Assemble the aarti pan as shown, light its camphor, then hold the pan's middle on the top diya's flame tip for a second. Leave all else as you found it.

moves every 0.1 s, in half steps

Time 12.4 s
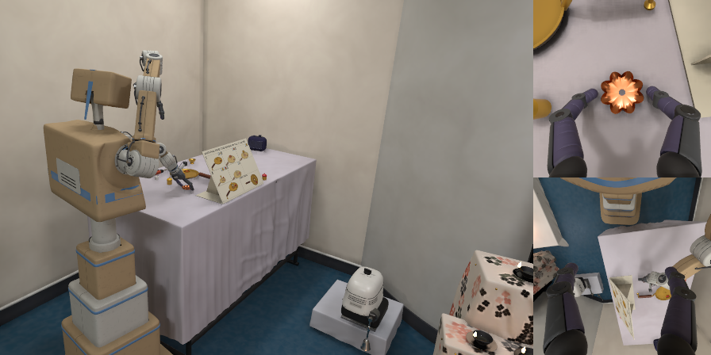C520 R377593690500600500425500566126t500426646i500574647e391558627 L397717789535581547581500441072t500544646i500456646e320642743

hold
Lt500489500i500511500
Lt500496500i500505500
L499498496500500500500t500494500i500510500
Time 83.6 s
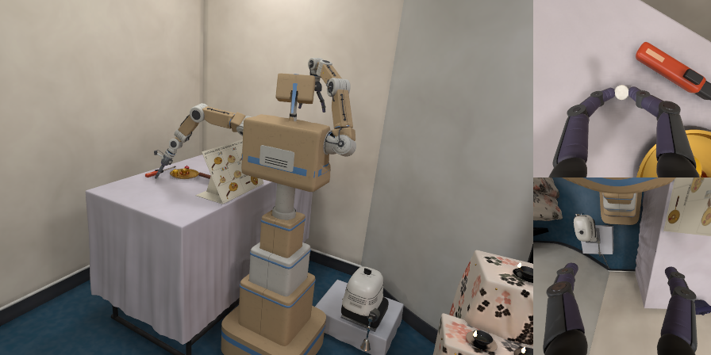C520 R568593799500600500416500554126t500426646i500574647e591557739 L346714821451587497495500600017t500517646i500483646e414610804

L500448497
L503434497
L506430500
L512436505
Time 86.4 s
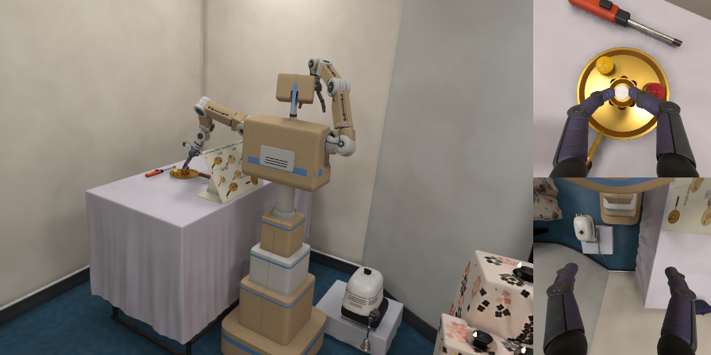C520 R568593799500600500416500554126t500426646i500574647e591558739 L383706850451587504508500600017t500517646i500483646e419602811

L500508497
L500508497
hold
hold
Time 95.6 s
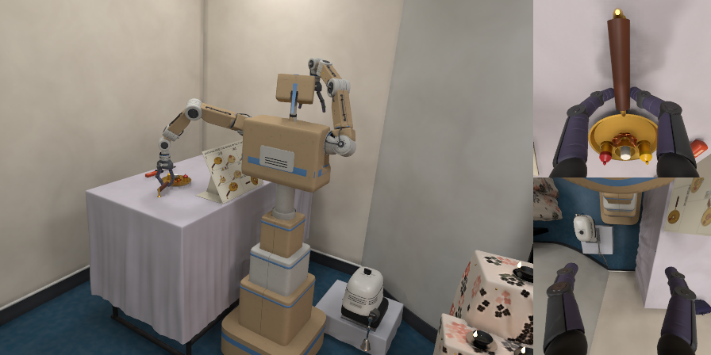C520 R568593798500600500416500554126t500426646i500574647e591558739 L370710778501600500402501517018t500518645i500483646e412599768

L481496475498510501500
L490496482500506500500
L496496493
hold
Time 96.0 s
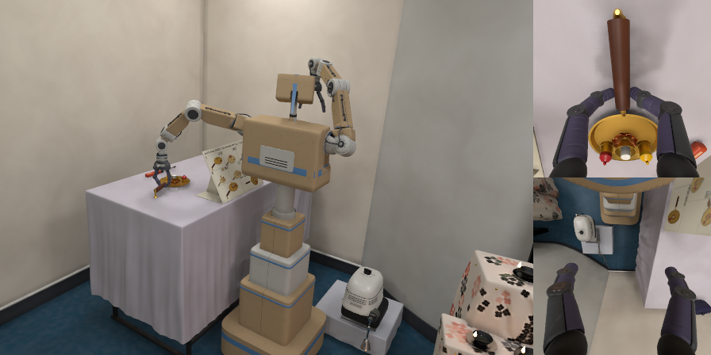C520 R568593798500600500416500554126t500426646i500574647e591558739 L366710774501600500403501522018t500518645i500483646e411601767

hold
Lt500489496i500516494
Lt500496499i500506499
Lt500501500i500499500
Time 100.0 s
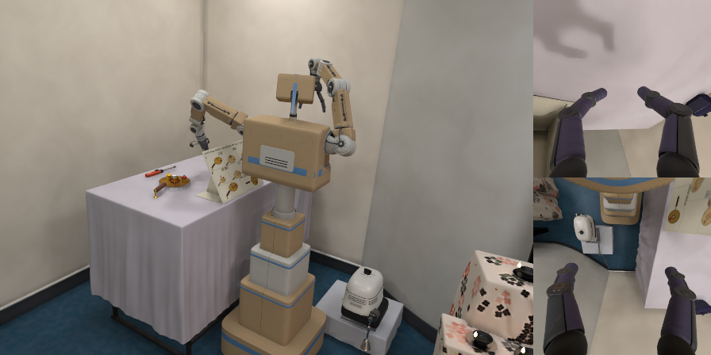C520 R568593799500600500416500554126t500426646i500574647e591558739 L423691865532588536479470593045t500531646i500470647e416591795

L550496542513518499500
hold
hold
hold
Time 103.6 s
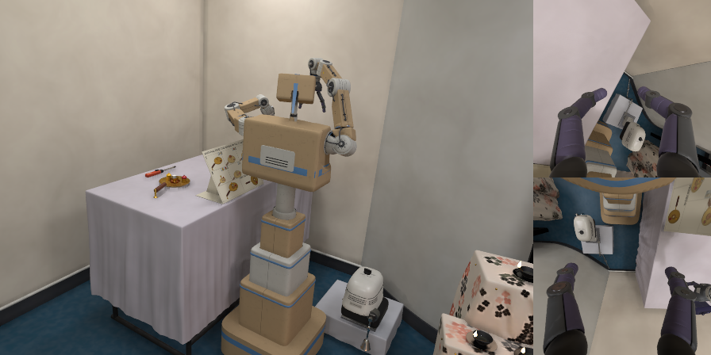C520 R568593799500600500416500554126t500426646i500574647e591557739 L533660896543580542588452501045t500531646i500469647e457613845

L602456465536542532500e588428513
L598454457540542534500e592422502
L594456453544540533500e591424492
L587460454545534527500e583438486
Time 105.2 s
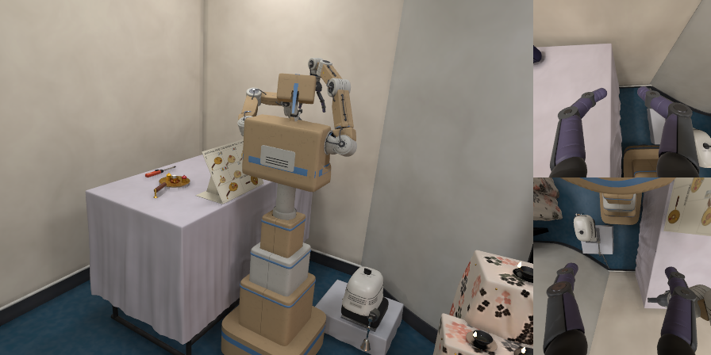C520 R568593799500600500416500554126t500426646i500574647e591558739 L566645883540567562584500446045t500531646i500469647e487589843

hold
hold
B498499500
B492498500
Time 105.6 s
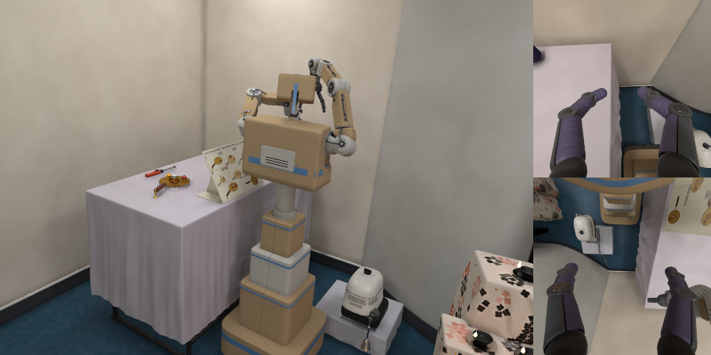C520 R568593798500600500416500554126t500426646i500574647e591558738 L566645882540567562584500446045t500531646i500469647e487589843

B483496500
L498494491 B475493500
B468491500
B462490500
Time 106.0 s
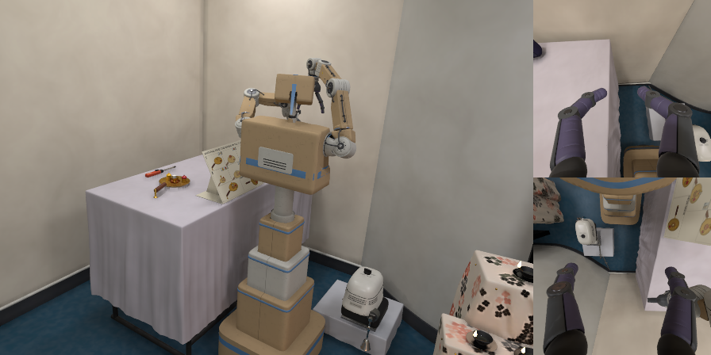C520 R565593786500600500416500554126t500426646i500574647e588557728 L563645871540567563584500446045t500531646i500469647e483589833

B453488500
B448486500
B443484500
B438483500
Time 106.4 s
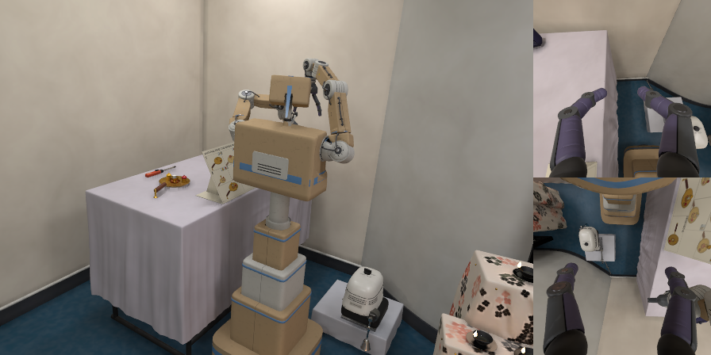C520 R558593764500600500416500554126t500426646i500574647e581557707 L555645848540567562584500446045t500531646i500469647e477589812

B435482500
B431481500
B431481500
B430481500
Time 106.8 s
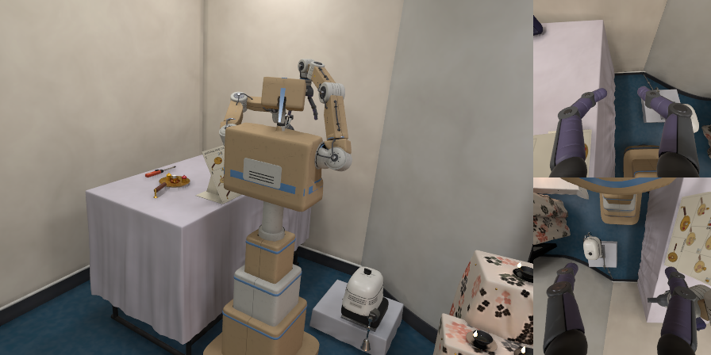C520 R550593739500600500416500554126t500426646i500574647e572557679 L548645823540567563584500446045t500531646i500469647e468589784

B430481500
B430481500
B433482500
B435483500
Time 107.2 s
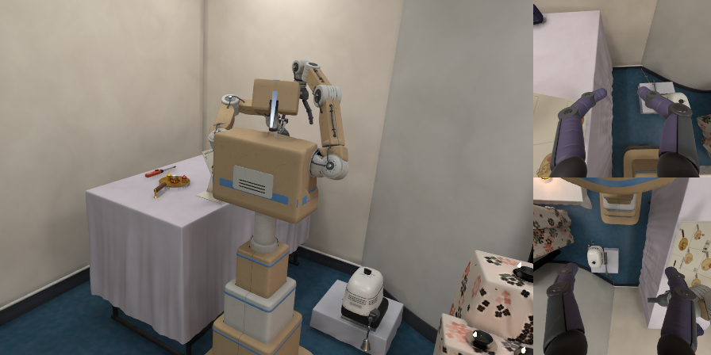C520 R541593710500600500416500554126t500426646i500574647e563558651 L539645794540567563584500446045t500531646i500469647e459589755

B439484499
B444485499
B450486500
B456488500
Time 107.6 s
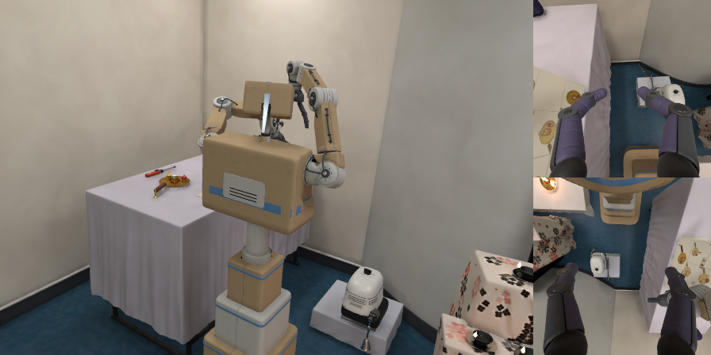C520 R532593684500600500416500554126t500426646i500574647e556558628 L530645768540567562584500446045t500531646i500469647e452589732

B461489500
B468491500
B476493500
B485496500
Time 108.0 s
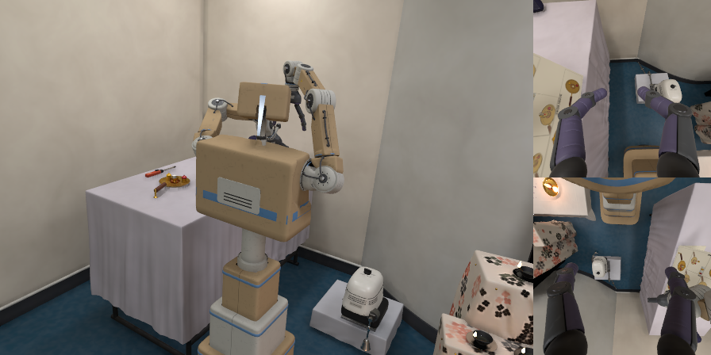C520 R528593672500600500416500554126t500426646i500574647e551558614 L527645756540567563584500446045t500531646i500469647e447589718

B493498500
B496501500
B492505500
B485509500
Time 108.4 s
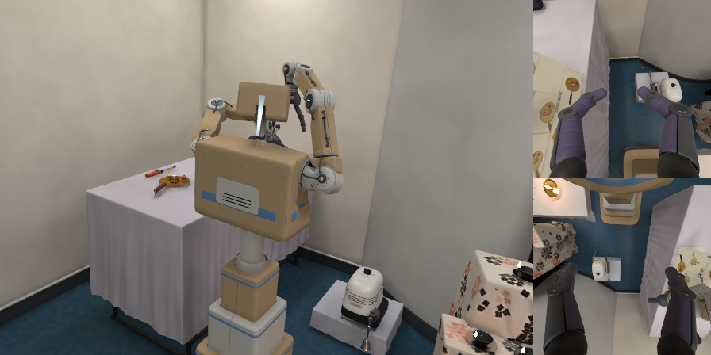C520 R527593671500600499416500554126t500426646i500574647e549558611 L525646755540567562584500446045t500531646i500469647e445589715

B478513500
B472516500
B465520500
B459523500
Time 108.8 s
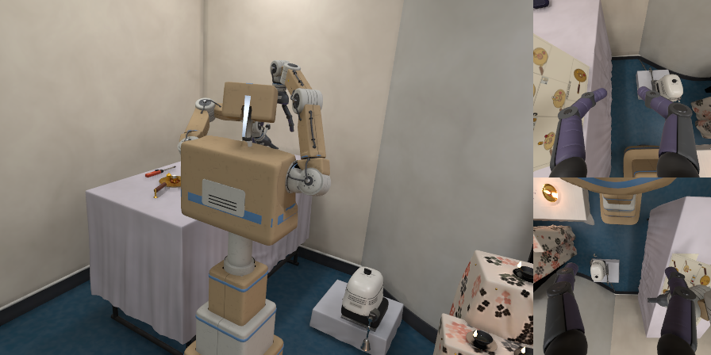C520 R513593663500600500416500554126t500426646i500574647e537557604 L511645747540567562584500446045t500531646i500469647e433589709

B453526500
B449529500
B446530500
B444531500
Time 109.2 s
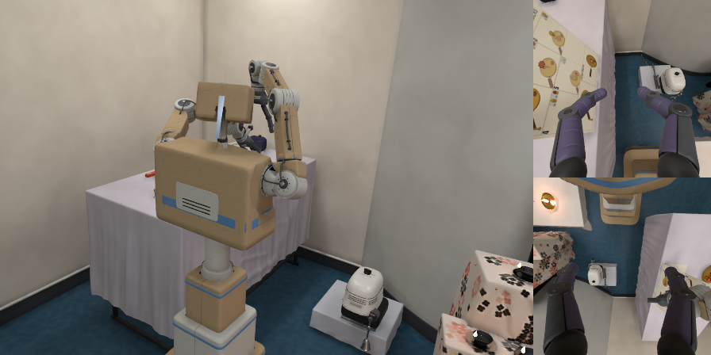C520 R491593651500600500416500554126t500426646i500574647e516557593 L489645735540567562584500446045t500531646i500469647e412589698

B442533500
B441533500
B442532500
B444532500
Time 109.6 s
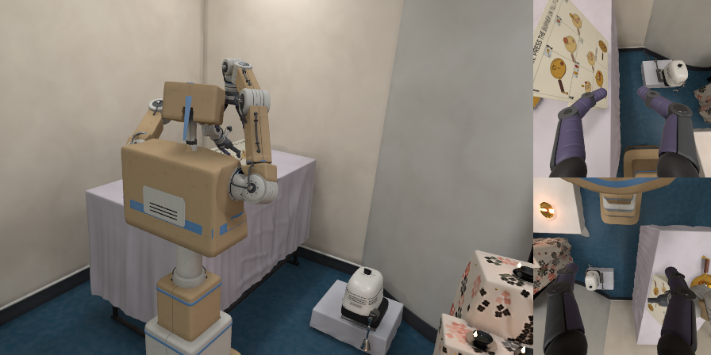C520 R466593638500600500416500554126t500426646i500574647e492558580 L464645722540567562584500446045t500531646i500469647e387589685

B444531500
B447530500
B453527501
B457524501
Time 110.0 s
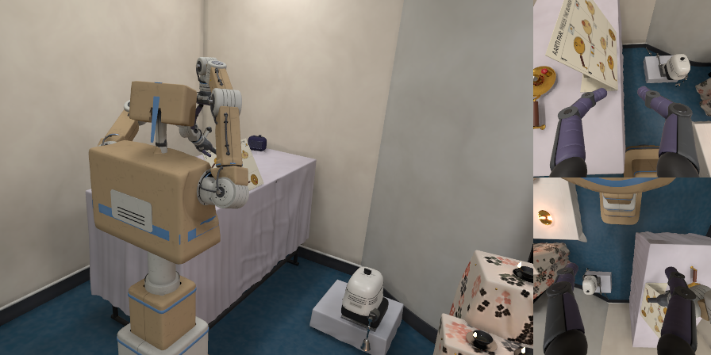C520 R444593627500600500416500554126t500426646i500574647e469558568 L442645711540567563584500446045t500531646i500469647e365589673

B462521500
B468518500
B474515500
B482510500
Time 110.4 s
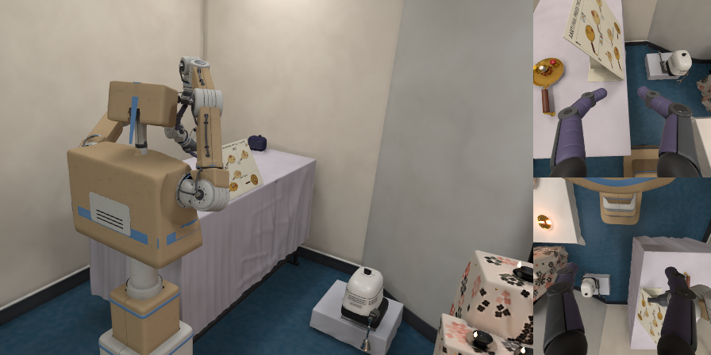C520 R431593620500600500416500554126t500426646i500574647e455558561 L429645704540567562584500446045t500531646i500469647e351589665

B488506500
B495503500
B500505500
B503510500
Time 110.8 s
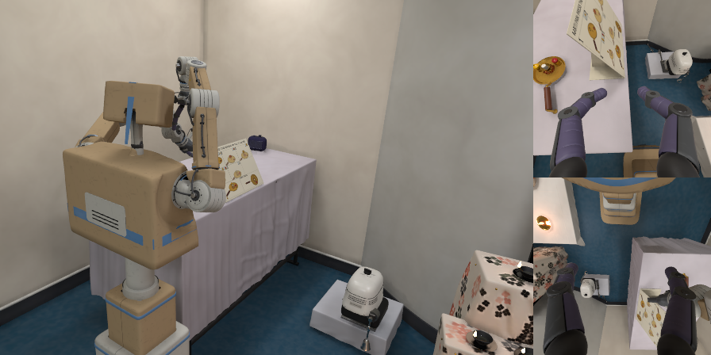C520 R429593620500600500416500554126t500426646i500574647e452558560 L427645703540567563584500446045t500531646i500469647e348589664

B504518500
B506526500
B507532499
B508539499
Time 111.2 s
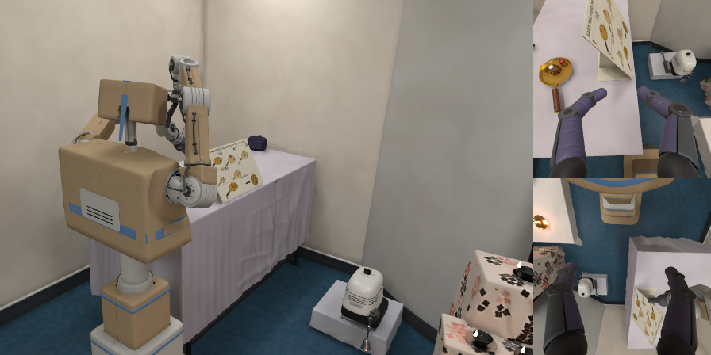C520 R420593628500600500416500554126t500426646i500574647e444558567 L418645712540567563584500446045t500531646i500469647e340589671

B509545500
B510551500
B512557500
B513562500
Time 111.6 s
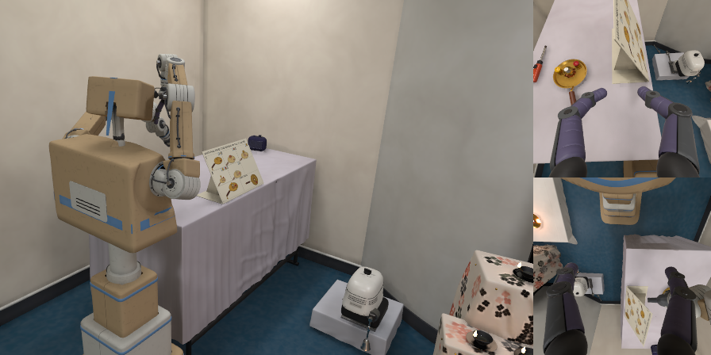C520 R407593641500600500416500554126t500426646i500574647e428558582 L405645725540567563584500446045t500531646i500469647e324589687

B513564500
B513568500
B514572500
B514572500
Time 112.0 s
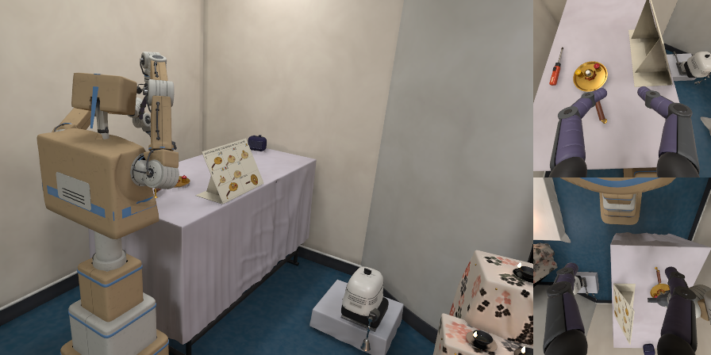C520 R383593664500600500416500554126t500426646i500574647e408558602 L381645748540567563584500446045t500531646i500469647e304589706

B515574500
B514572500
B514573500
B514569500
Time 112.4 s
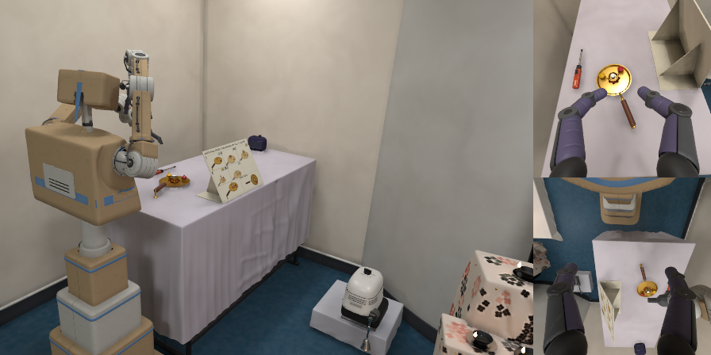C520 R360593686500600500416500554126t500426646i500574647e385558624 L358645770540567562584500446045t500531646i500469647e281589728

B514569500
B513565500
B512561500
B511557500
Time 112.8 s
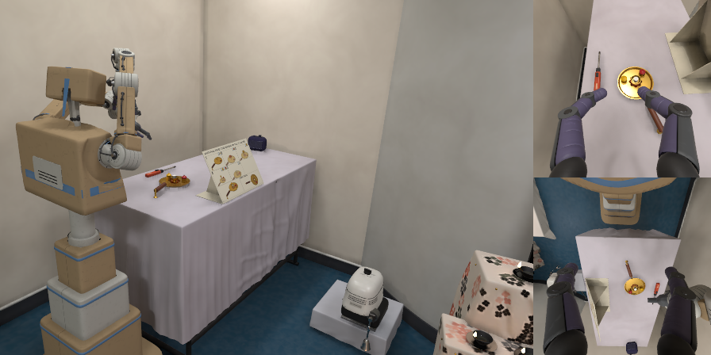C520 R340593706500600500416500554126t500426646i500574647e365557643 L338645789540567562584500446045t500531646i500469647e261589748

B510553500
B509546500
B508540500
B507533500
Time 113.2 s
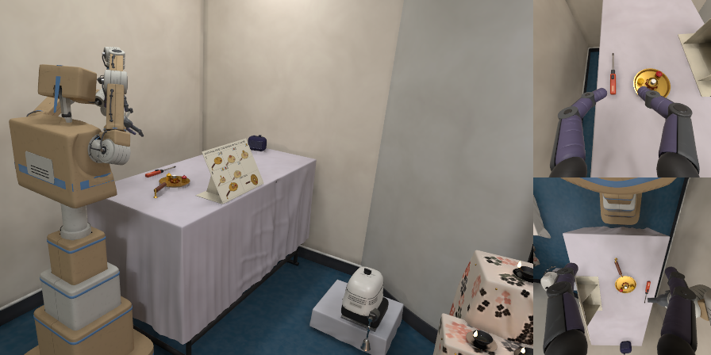C520 R326593719500600500416500554126t500426646i500574647e350557657 L324645803540567562584500446045t500531646i500469647e247589762

B506527500
B504520500
B502512500
hold
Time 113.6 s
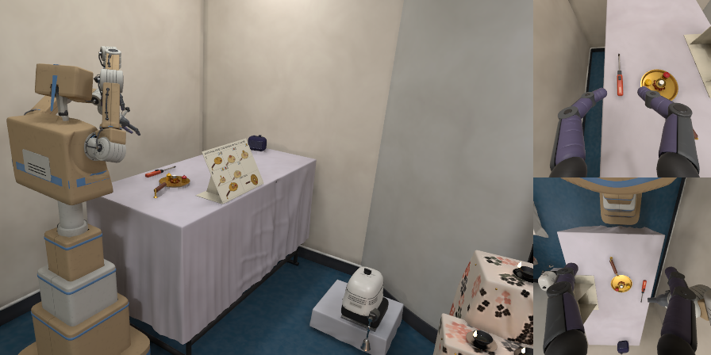C520 R321593724500600500416500554126t500426646i500574647e344557663 L319645808540567562584500446045t500531646i500469647e240589768

hold
hold
hold
hold
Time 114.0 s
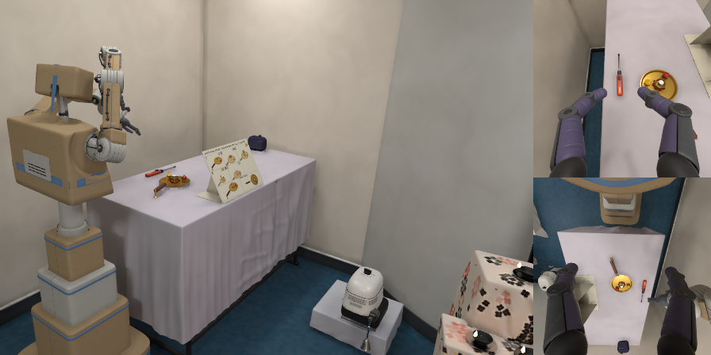C520 R322593724500600500416500554126t500426646i500574647e344557664 L320645808540567562584500446045t500531646i500469647e240589769

hold
hold
hold
hold
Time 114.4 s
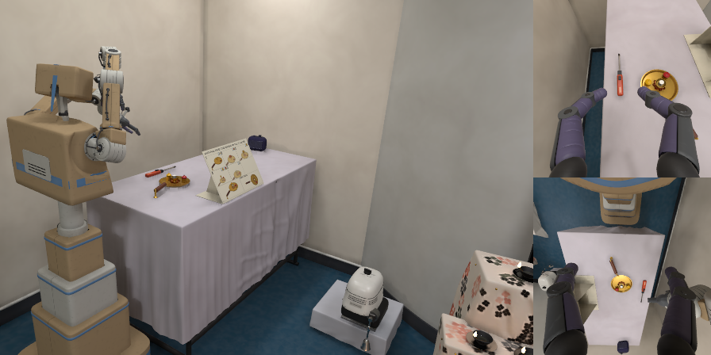C520 R321593724500600500416500554126t500426646i500574647e344557664 L319645808540567562584500446045t500531646i500469647e240589769

hold
hold
R499502496 L500500497
R500510494e500516506 L500510497e502524506
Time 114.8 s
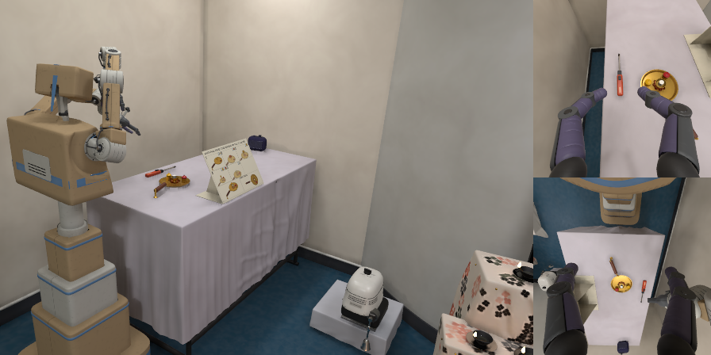C520 R321593724500600500416500554126t500426646i500574647e344557664 L319646808540567562584500446045t500531646i500469647e240589769

R502522496e501530507 L500522494e501544507
R502536496e501542507 L500534497e502556509
R502546496e503542503 L500542497e502558509
R502550496e503542500 L500550497e502562509
